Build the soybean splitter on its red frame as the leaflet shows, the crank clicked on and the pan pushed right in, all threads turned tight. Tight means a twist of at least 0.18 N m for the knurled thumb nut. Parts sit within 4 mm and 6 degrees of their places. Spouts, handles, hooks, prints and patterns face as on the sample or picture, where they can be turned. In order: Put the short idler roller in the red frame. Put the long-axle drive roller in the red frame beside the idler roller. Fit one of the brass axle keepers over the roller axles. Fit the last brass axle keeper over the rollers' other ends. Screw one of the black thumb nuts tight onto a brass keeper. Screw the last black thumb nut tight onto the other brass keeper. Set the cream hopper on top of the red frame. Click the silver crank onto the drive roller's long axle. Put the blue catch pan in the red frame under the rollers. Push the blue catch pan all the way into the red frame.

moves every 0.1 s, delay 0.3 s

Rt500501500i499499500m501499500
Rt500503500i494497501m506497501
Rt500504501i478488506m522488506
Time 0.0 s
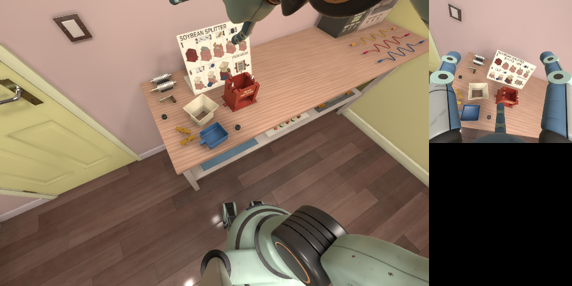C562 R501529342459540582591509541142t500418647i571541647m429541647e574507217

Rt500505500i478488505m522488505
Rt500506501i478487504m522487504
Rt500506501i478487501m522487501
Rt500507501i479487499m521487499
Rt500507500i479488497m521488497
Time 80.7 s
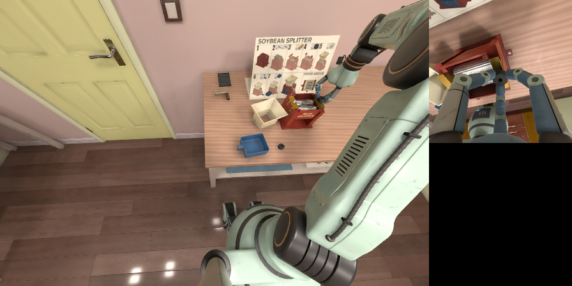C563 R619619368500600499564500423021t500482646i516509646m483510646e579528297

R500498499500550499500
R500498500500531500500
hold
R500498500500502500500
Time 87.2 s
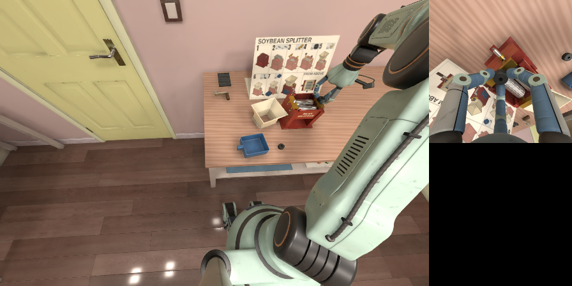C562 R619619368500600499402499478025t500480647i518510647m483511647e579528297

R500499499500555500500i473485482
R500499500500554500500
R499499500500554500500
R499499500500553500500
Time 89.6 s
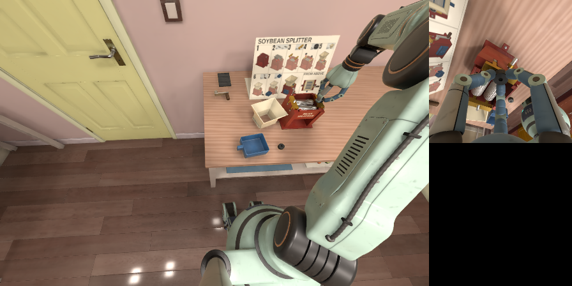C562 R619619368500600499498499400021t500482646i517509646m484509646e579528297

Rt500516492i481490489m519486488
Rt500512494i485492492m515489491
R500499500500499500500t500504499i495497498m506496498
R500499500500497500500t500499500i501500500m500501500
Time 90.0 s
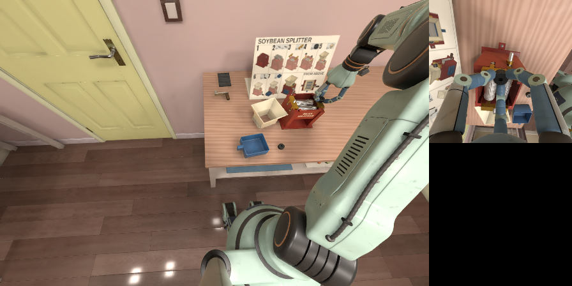C562 R619619368500600499469499405021t500482646i517509646m484509647e579528297

R500499500500493500500t500497500i503501500m498502500
R500500500500487500500t500496499i504502499m496502499
R500500500500471500500t500494500i505503500m494503499
R500500500500455500500t500496500i503502500m495503499
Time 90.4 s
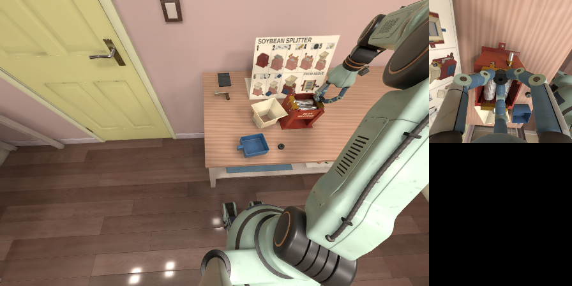C562 R619619368499600499471499404024t500480647i518510646m483510647e579528297

R500500500500448500500m497502500
R500500500500447500500
R500500499500446500500
R500500499500445500500
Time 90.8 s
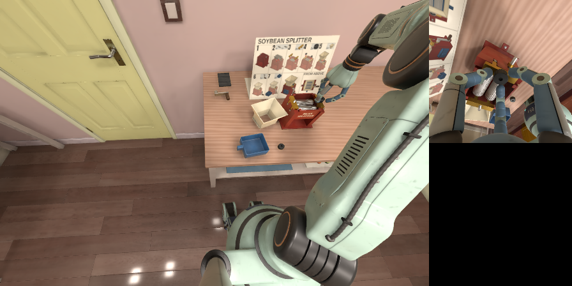C562 R619619368500600499514499401035t500475646i522513646m478513646e579528297

R500500500500445500500m501499500
R500500500500446501500
R500500500500446501500
R501501500500446500500
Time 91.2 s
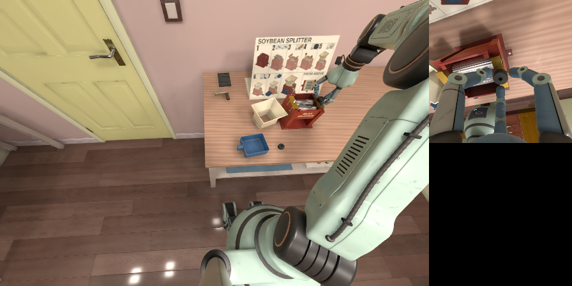C562 R619619368500600499582500442036t500474646i522513646m477514646e579528297

R500500500500446500500
R500500500500447500500
R500500500500446500500
R500500500500447500500
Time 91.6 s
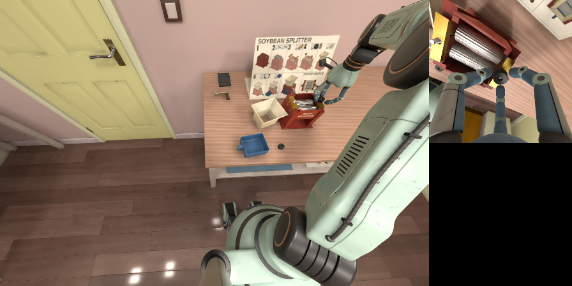C562 R619619368500600500598500521035t500474646i522513646m478513646e579528297

R500500500500445500500
R500500500500446500500
R500500500499446500500
R500500500499446500500
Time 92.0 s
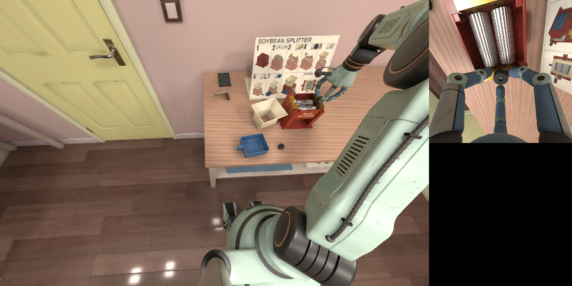C562 R619619368500600500552500586035t500474646i522513646m478513646e579528297

R500500500500446501500
R500500500500445501500
R500500500500446500500
R500500500500446500500
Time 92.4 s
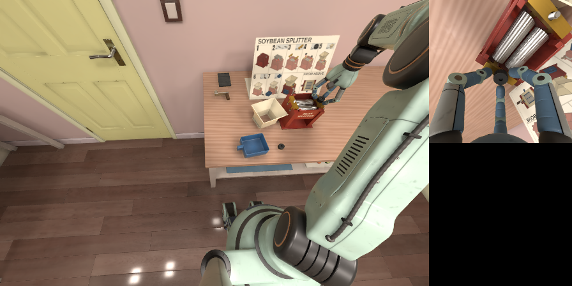C562 R619619368500600499473501596035t500474646i522513646m478513646e579528297

R500500500500446500500
R500500500500446500500
R500500500500446500500
R500500500500446500500
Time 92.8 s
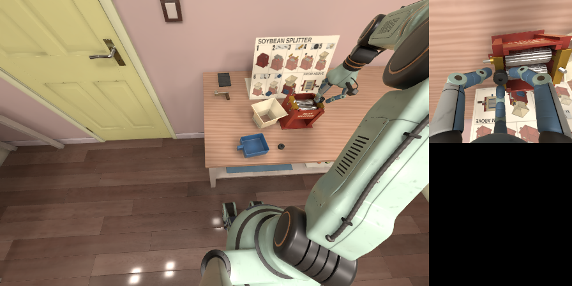C562 R619619368499600499411500545035t500474646i522513646m478513646e579528297

R500500500500446500500
R500500500500449500500
R500500500500469500500
R500500500500489501500
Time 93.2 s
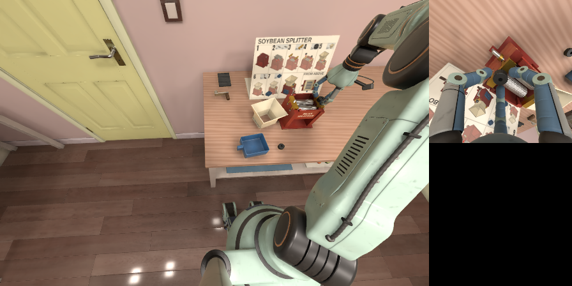C562 R619619368500600499406500466035t500474646i522513646m478513646e579528297

hold
hold
R500500500500502500500t500505500i497498500m504498500
R500500500500503499500
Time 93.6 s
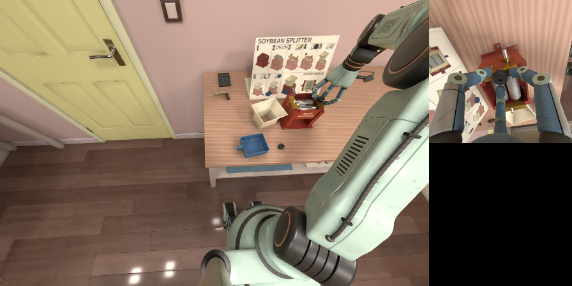C562 R619619368500600499434499425035t500474646i522513646m478513646e579528297

R500500500500504499500m504498500
R500500500500509500500t500505500i497498500m504498500
R500500500500527500500i497498500m504498500
R500500500500545500500t500499500i497498500m500499500
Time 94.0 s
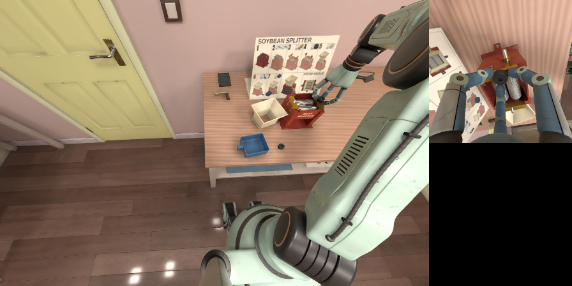C562 R619619368500600499432499427030t500478646i520512646m480511646e579528297

R500500500500552500500i499500501m499500500
R500500500500554500500t500510495i490495495m511493494
R500500500500555500500t500520491i480489488m522487487
R500500500500555500500t500525487i472484480m529482480
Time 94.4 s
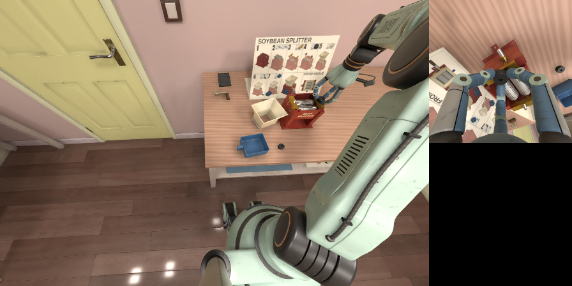C562 R619619368500600499409499458025t500480647i518510646m483511647e579528297

R500499500500554499500i473485482
R500499500500553499500
R500499500500554500500
R500499500500555500500
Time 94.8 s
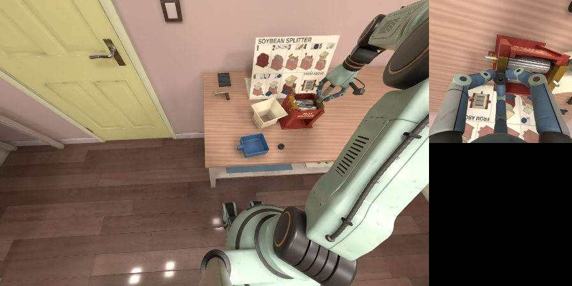C562 R619619368499600499408500539021t500482646i517509646m484511646e579528297

R500499500500554500500t500517492i479490488m520485488
R499499500500555500500i477491488m518484488
R499499500500554500500t500520490i473492485m519482486
R499499500500552500500t500522489i470493483m520477483
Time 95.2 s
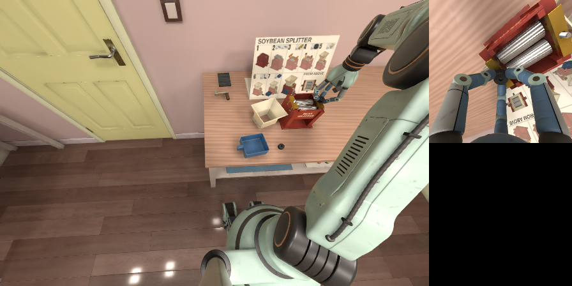C562 R619619368500600499466501594021t500482646i518508646m486512646e579528297

R499499501500539500500t500523488i467495481m520475482
R499500501500485500500i465497481m517472482
R499500501i465499482
Rt501522488m517471482
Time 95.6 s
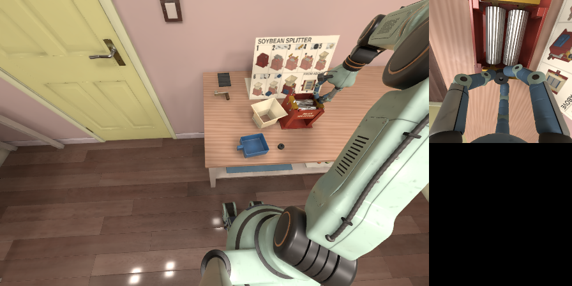C562 R619619368499600499544501590022t500482646i521502645m490516645e579528297

hold
Rt501522487i467497481m519471480
R500500500500502500500
R500500500500505500500t501523487i466498481m519470480
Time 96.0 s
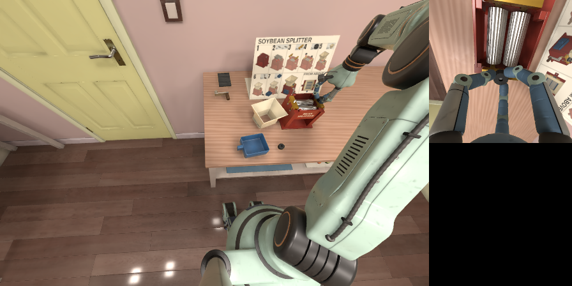C562 R619619368500600499532501595021t500482646i518505646m488514646e579528297

R501500500500508500500
R501500500500510500500
R500500500500499500500t501522487i466498481m519470480
Rt501522488i466499481
Rt501523488
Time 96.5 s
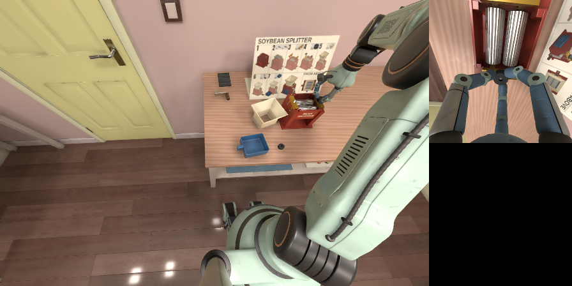C562 R619619368500600499537501593021t500482646i518506646m487513646e579528297

Rt501523488i466499481m519470480
Rt501523488
Rt501520490i470495483m521475482
Rt501509496i487500495m509491495
Rt500499500i500501500m499500500
Rt500497500i502502500m497501500
Rt500495500i503503500m495500500
Rt500493500i504506500m492500500
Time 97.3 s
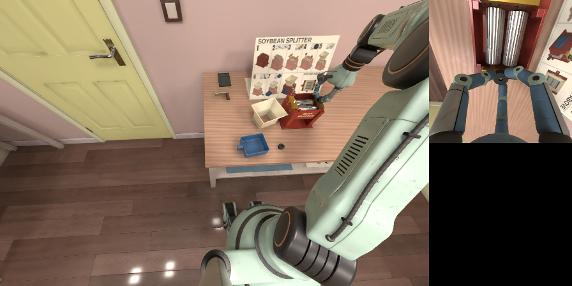C562 R619619368500600499535501593023t500482646i519506646m487514646e579528297

Rt500494500i504506500m492500500
Ri502504500m495499500
hold
hold
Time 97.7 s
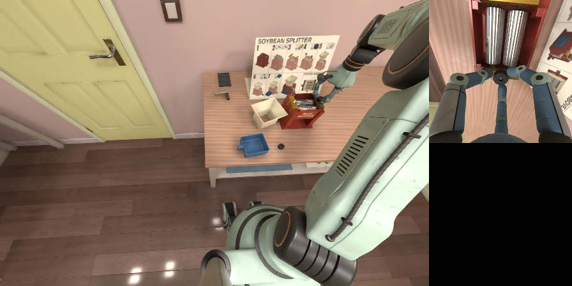C562 R619619368500600499536501593033t500475646i523510646m480515646e579528297

R500494500
R499487499501499500500
R495483492503493498500
R489483483506486496500
R483487475510478494500
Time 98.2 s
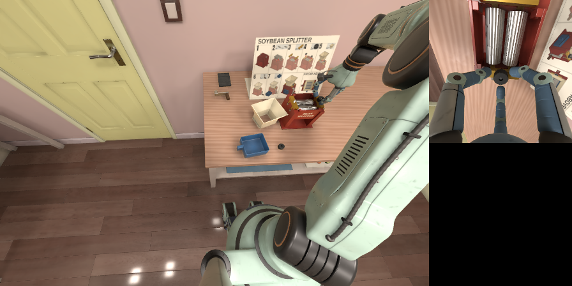C562 R619618368500600499536501593038t500473646i524513646m477514646e579528297

R480493470512473492500
R477499467510470491500
R476506467507470490500
R474517468503469491500
